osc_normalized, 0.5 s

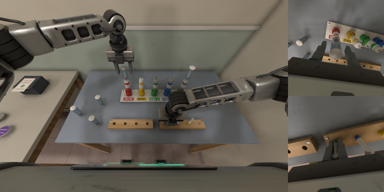R 293 -119 43, 0 0 -100, -1 -100 0, 12. L 503 101 206, 0 0 -100, 0 -100 0, 53. Base. Head 0 54. Camera 113 0 535, 58 0 -81, 0 -100 0

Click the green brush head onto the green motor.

[0.082, 0.021, 0.243, 0.000, 0.000, 0.000, 0.89, -0.171, 0.056, 0.072, 0.000, 0.000, 0.000, 0.04, 0.000, 0.000, 0.000, 0.000, 0.000]
